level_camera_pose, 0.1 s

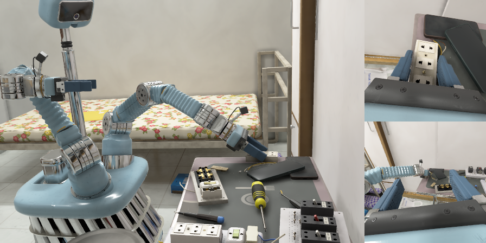R -292 169 1095, 99 7 10, 10 -10 -99, 94. L 237 448 1155, 79 57 -20, -25 0 -97, 51. Camera 474, -2 27 96, 100 7 0
R427542524599507510510490401094 L559612539579557480475500403051

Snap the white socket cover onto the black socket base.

L559612539579557480475500403048
